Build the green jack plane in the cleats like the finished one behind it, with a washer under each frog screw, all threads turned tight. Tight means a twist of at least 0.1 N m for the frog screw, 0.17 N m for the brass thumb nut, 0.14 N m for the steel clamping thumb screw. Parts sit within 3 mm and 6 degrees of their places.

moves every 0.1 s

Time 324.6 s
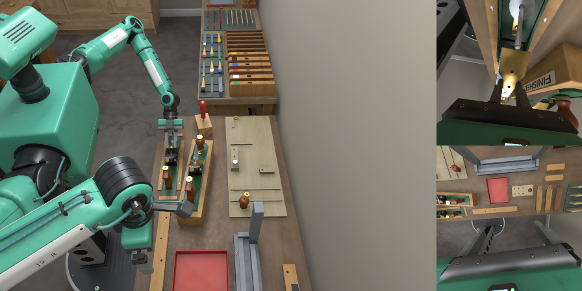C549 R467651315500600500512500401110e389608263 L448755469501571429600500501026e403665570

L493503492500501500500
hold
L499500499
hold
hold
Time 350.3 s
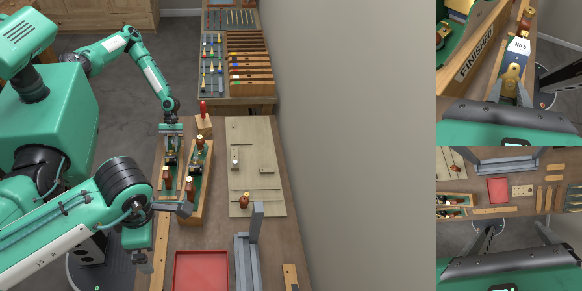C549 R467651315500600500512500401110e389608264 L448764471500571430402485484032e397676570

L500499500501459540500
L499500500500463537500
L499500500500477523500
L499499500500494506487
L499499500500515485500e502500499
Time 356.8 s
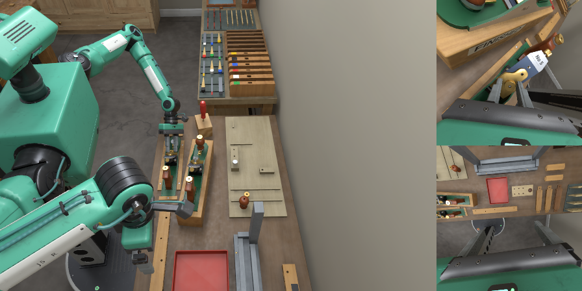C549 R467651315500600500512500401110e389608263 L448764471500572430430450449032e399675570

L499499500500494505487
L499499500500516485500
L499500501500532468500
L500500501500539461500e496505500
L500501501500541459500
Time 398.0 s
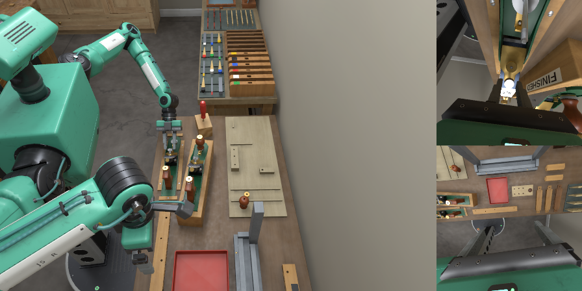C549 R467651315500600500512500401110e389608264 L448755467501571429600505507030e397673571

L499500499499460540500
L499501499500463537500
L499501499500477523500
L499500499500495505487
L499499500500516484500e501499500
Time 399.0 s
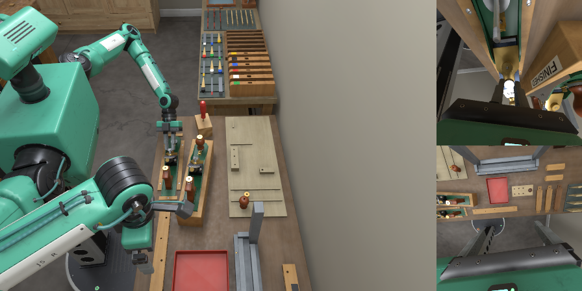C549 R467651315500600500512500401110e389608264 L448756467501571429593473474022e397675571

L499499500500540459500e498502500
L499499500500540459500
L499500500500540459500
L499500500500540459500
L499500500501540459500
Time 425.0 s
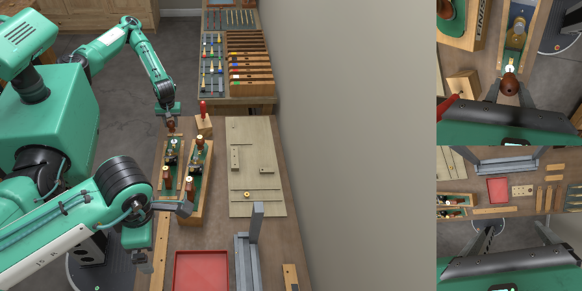C549 R467651315500600500512500401110e389609264 L447746496500600501400500499038e401665571

L498505501
L500504500
hold
hold
hold
L499500500
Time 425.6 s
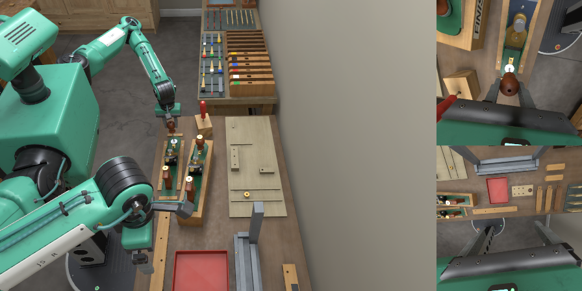C549 R467651315500600500512500401110e389609264 L447748496500600502400500499038e401666571

L499502500
L498503500
L498503500
L499502500
hold
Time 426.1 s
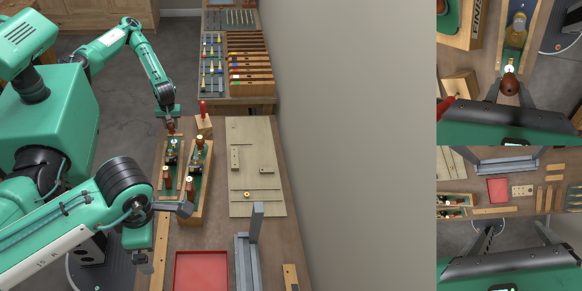C549 R467651315500600500512500401110e389609264 L447749496500600502400500499038e401667571

hold
hold
L499509500
L499520500
L499525501
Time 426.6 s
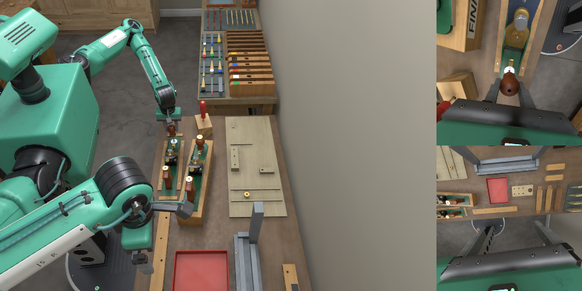C549 R467651315500600500512500401110e389609264 L447755496500600502400500499038e402668570

L499526501
L499524500
L499519500
L499512500
L499506500
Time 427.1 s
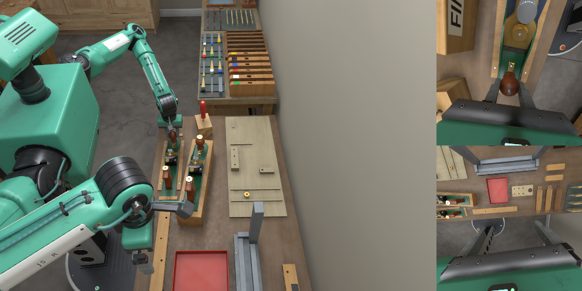C549 R467651315500600500512500401110e389609264 L447766496500600502400500499038e404673569

hold
hold
hold
L499500500500500500510
L499500500500500500509
hold
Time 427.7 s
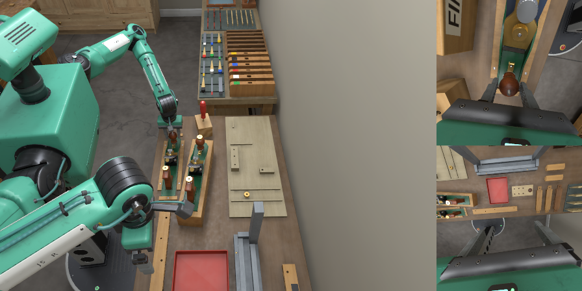C549 R467651315500600500512500401110e389609264 L447766496500600502400500499047e404674569

hold
L500492500
L500481500e498490503
L502467498500496500500e499485503
L506456493500491500500
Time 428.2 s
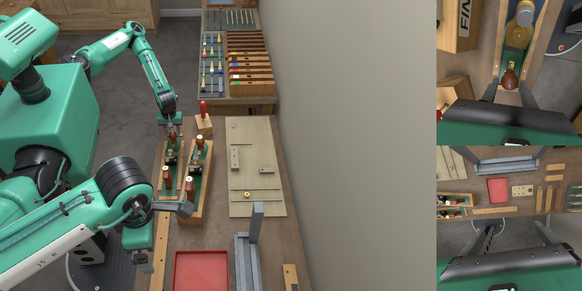C549 R467651315500600500512500401110e389609264 L448758496500600502400500496047e404670570

L512451487500484500500
L518451482500477500500
L524454478500471500490
L527459476500468500500e534489487
L530467472500466500500e540490482
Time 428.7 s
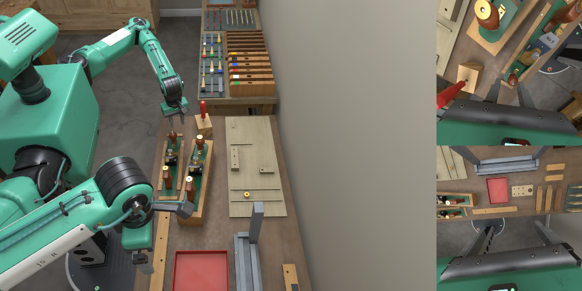C549 R467651315500600500512500401110e389609264 L458733486500600501412501453037e415664566

L534478468500463499500e545495475
L538489465500460499500e547501470
L541496463499459500500e546505466
L542499461499458500500e545506462
L542499461500457499500e541507461
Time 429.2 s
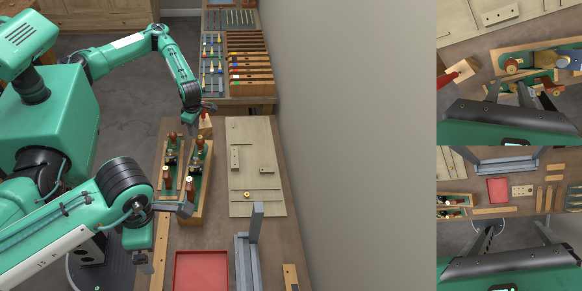C549 R467651315500600500512500401110e389609264 L480727467499600501466501406037e439664549

L541502462500457499500e537508460
L540507463500459499500e533507460
L538514465500460499500
L537524467500461498500
L535531469500462498500
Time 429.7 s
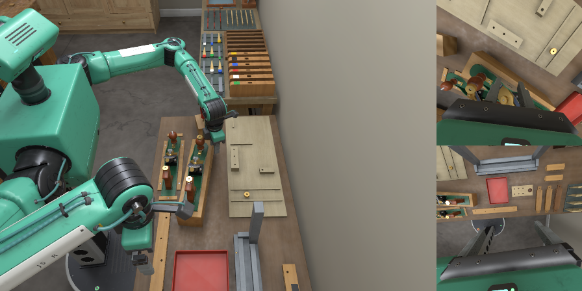C549 R467651314500600500512500401110e389609264 L502733446499600501541501409037e457670527

L535534470499463499500
L535533470499463499500e516520456
L535534469500463499500
L535533470500463498500
L535534470500463498500
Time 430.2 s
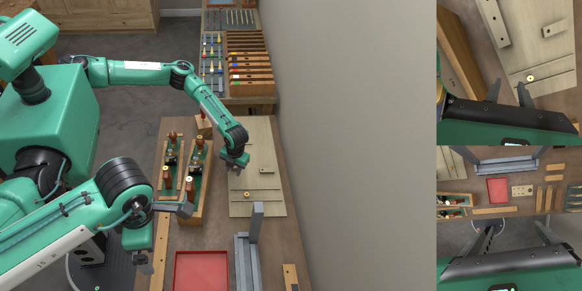C549 R467651314500600500512500401110e389609264 L521751429499600500590501457037e465681501

L532531473500466499500
L527527476500470499500
L519522484500479498500
L509517494500490498500
L503511501
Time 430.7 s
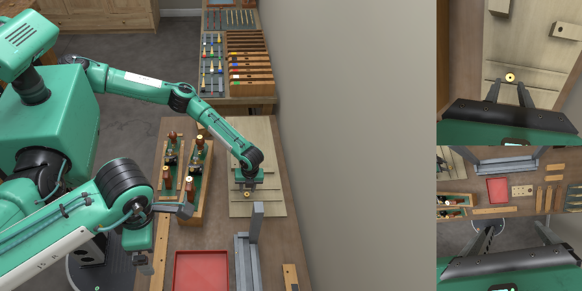C549 R467651314500600500512500401110e389609264 L534765417500600500600500501037e466689479

hold
hold
hold
L499499501500500500500
hold
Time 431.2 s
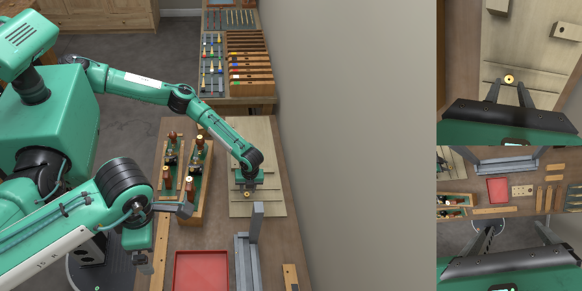C549 R467651314500600500512500401110e389609264 L534766418500600500600500502037e466690478

hold
hold
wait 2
L498499502
hold
L499499501
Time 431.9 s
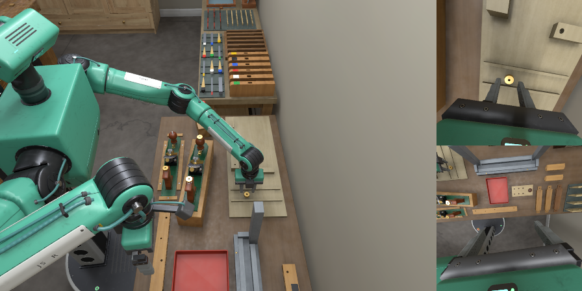C549 R467651315500600500512500401110e389609264 L534766418500600500600500502037e466690479

hold
hold
hold
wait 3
L499506500e500500493
L499513500
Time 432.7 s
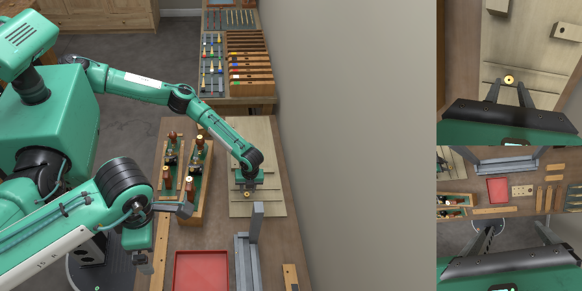C549 R467651315500600500512500401110e389609264 L534768418500600500600500502037e466690478

L498514500
L498512501
L499508501
L499504501
hold
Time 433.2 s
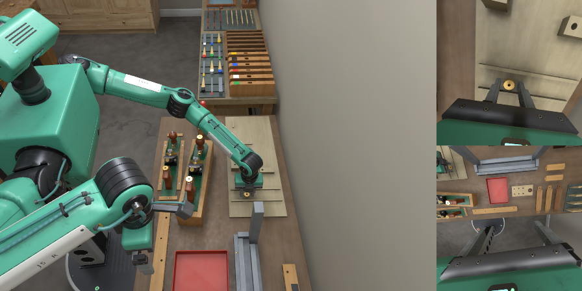C549 R467651315500600500512500401110e389609264 L534774418500600500600500502037e465693475

hold
hold
L499499500500500500480
hold
L498499501
hold
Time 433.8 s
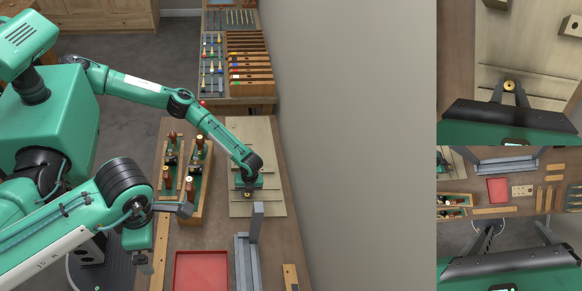C549 R467651314500600500512500401110e389609264 L534774418500600500600500502024e465693475

L498492502
L497481502500500500493
L490470510500499500504
L478462522e502483548
L469459531499499500500e498480560
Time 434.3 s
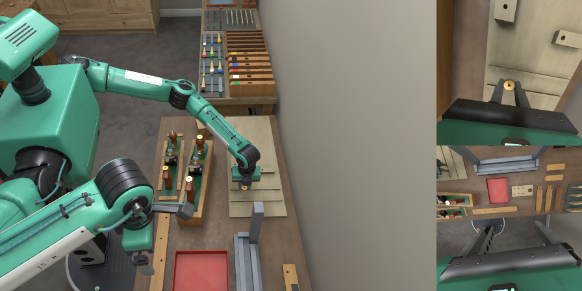C549 R467651314500600501512501401110e389609264 L529763422501600501600499502024e466688488

L465460534
L465461534500499501500
L465460534500498501500
L465460534
L464460535500499501500e484480544
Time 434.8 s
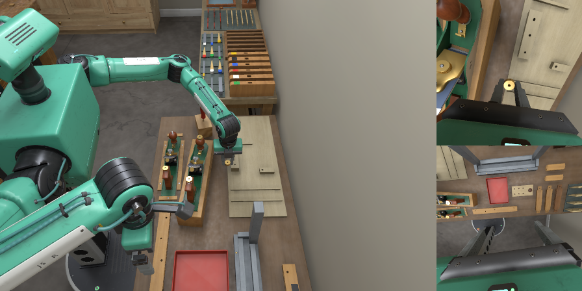C549 R467651314500600501512501401110e389609264 L511742440501600500600499505024e460679518

L464462535501498501500e482480541
L463465535e479482540
L461472537500499501500e474486541
L459481539500499501500
L457489542500498501500
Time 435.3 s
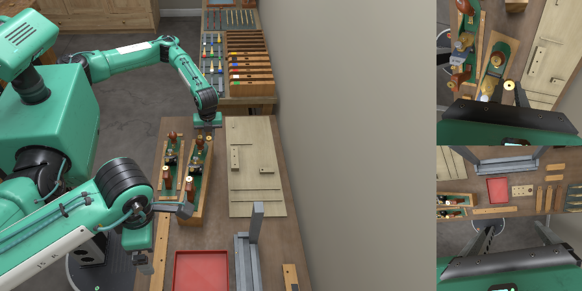C549 R467651314500600501512501401110e389609264 L491726459501600500600499507024e447670541

L456495543
L456499543500498500500
L455500543e452494537
L456505541500498501500e450494534
L459513539
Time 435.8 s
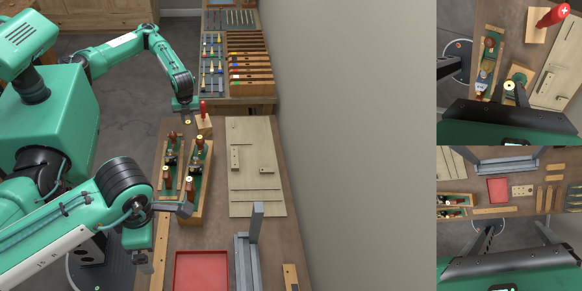C549 R467651315500600500512500401110e389609264 L468726482501600500599499510024e421668562

L464525535500499501500
L468535531501499500500
L473539526501499500500
L477538522500499500500
L483530515
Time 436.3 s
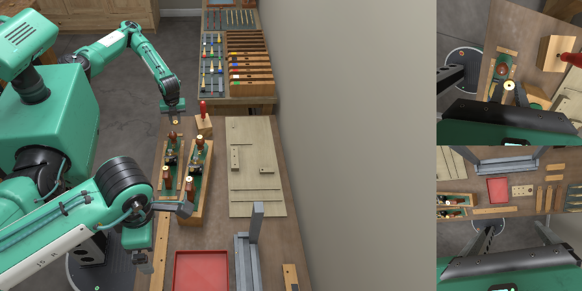C549 R467651315500600500512500401110e389609264 L452744497500600501599500512024e399671571

L491521508
L497513502
L499505500
hold
hold
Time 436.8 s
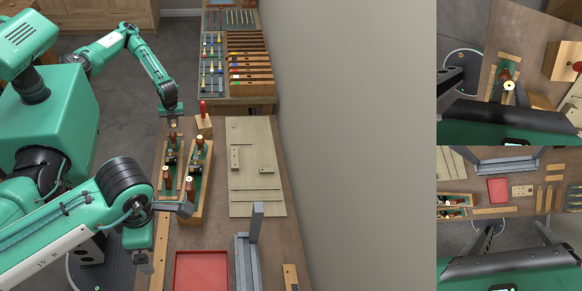C549 R467651315500600500512500401110e389609264 L450750499500600501599500512024e396672572

hold
hold
hold
L500499499
hold
hold
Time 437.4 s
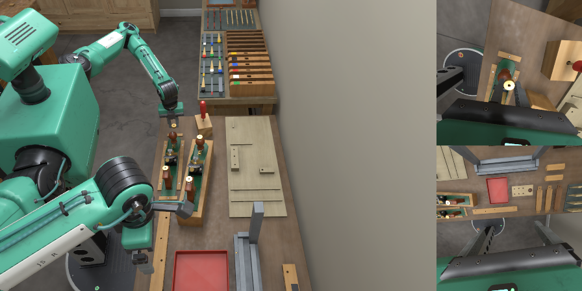C549 R467651315500600500512500401110e389609264 L450750499500600501599500512024e397672571

hold
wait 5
L495503494
L491506490
L492507492
L495507496e505501498
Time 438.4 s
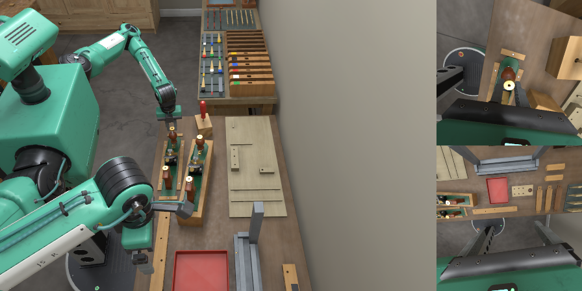C549 R467651315500600500512500401110e389609264 L447753496500600501599500512024e398674571

L498505499
L499501500
hold
L499499500
hold
L500501500
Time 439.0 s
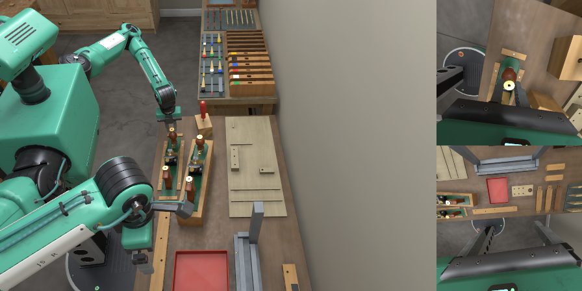C549 R467651315500600500512500401110e389609264 L447754496500600501599500512024e399674571

L499502500
L499503500
L499503500
hold
hold
hold
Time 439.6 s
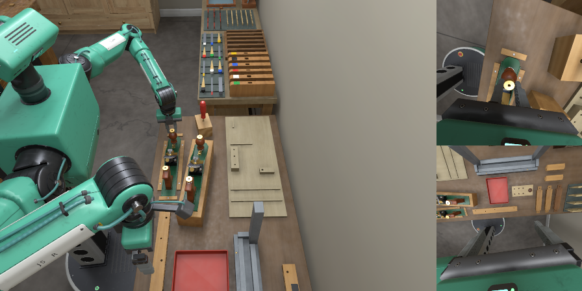C549 R467651315500600500512500401110e389609264 L447755496500600501599500512024e399675570

L499502500
L499503500500503500500
L499502501500523500500
L500500501500545500500
L500500500500555500500e504495500
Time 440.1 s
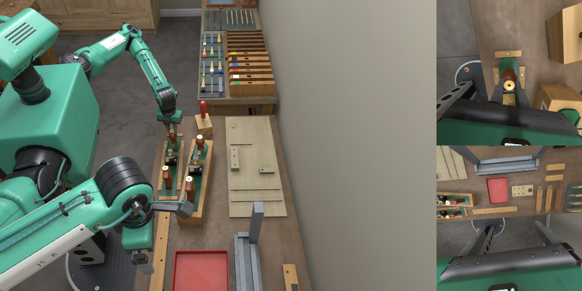C549 R467651315500600500512500401110e389609264 L447757496500600501595500468024e399675570

L500500500500557500500
L500500500500557500500
L500500500500557500500e504495500
L500500500500557500500
L500500500500557500500
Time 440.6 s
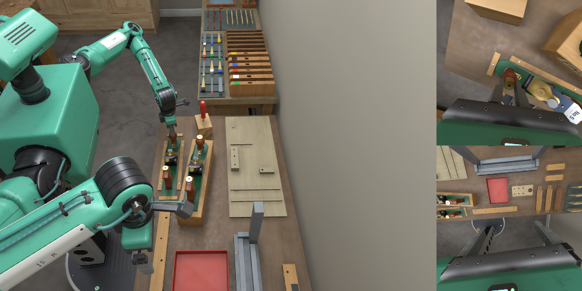C549 R467651315500600500512500401110e390609264 L447757496500600501518501402024e401672570

L500500500500557500500e506493499
L500500500500557500500
L500500500500558500500
L500500499500557500500
L500500499500556500500
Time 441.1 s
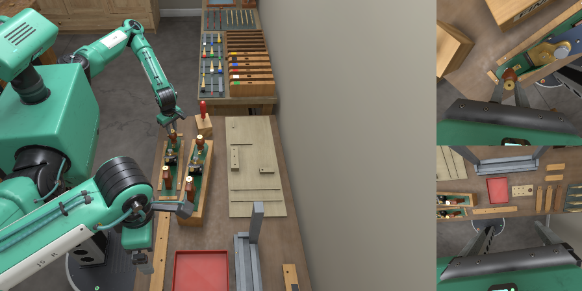C549 R467651315500600500512500401110e390609264 L447757496500600501423501436024e403669570

L500500499500558500500e507494498
L500500499500557500500
L499500499500557500500
L499500499500558500500e506494498
L499500499500557501500
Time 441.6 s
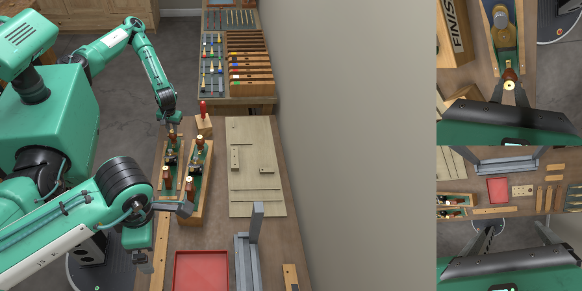C549 R467651315500600500512500401110e389609264 L447757496500600501407500537024e405666570

L499500499500557501500
L499500499499557500500e505493498
L499500500499557500500
L499500500500558500500
L499500500500557500500
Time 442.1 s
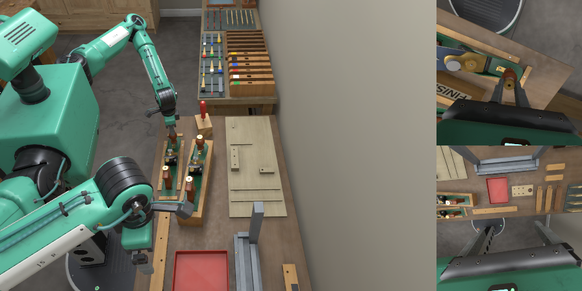C549 R467651315500600500512500401110e389609264 L447757496500600501488499599024e407662569

L499500500500556500500e507493497
L499500500500557500500
L499500500500553501500
L499500500500534501500
hold
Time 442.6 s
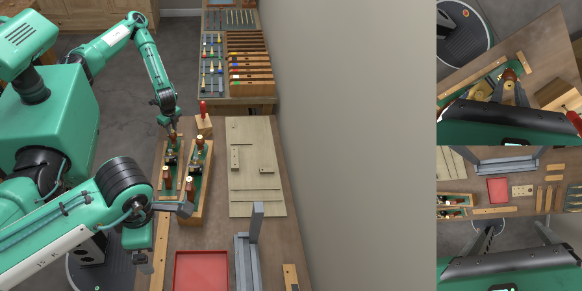C549 R467651315500600500512500401110e389609264 L447757496500600501565499576024e409659568

L499500500499502500500
hold
L499500500500500500500
hold
L499500500500496500510
L499500500500477500508e500502500
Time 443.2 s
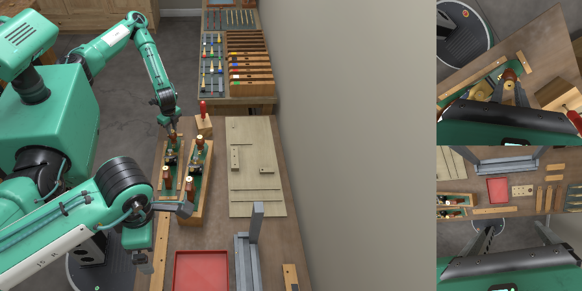C549 R467651315500600500512500401110e389609264 L447757496500600501564499577024e409659569

L499499500500456500500
L499499500500446500500
L499499500500444499500e497507500
L499500500500445499500
L499500500500444500500
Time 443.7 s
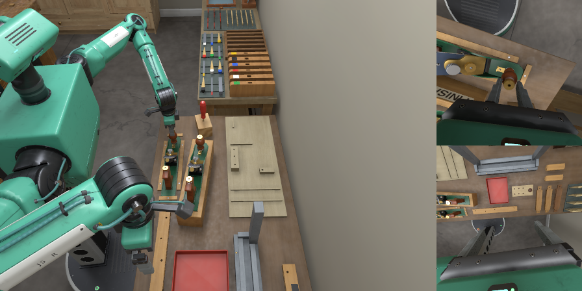C549 R467651315500600500512500401110e389609264 L447757496500600501475500597032e407663569

L499500500500444500500e499504500
L500499500500444500500
L500499500500445500500
L499500500500445500500
L499499500501444499500
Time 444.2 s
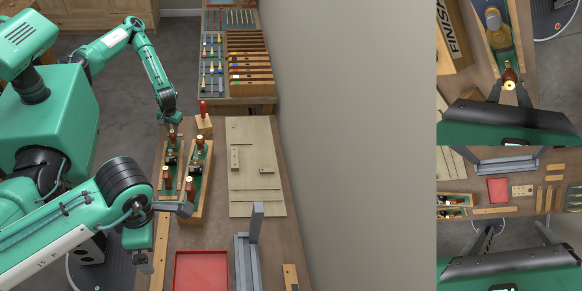C549 R467651315500600500512500401110e389609264 L447757496500600500404500527032e405666570

L499499500501445500500e498505501
L500500500500445500500
L500500500500444499500
L499499500500445499500e498504500
L499499500500444500500
